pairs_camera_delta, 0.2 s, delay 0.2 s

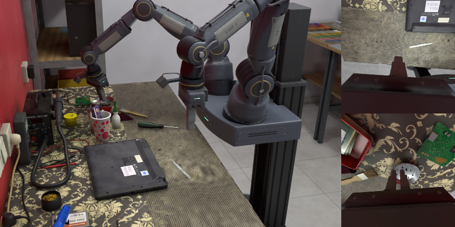R -316 -72 1888, 18 81 56, -69 -30 66, 9. L 58 35 1183, 0 92 40, -24 -39 89, 0. Base. Camera 747, 1 -91 -41

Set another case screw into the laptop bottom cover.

R: position x=-10 y=-7 z=+22 grip=+1 | L: position x=+0 y=+0 z=+0 rotation rx=+0.1 ry=+0.0 rz=+0.0 | base forward=+0 left=+0 turn_left=+0.0
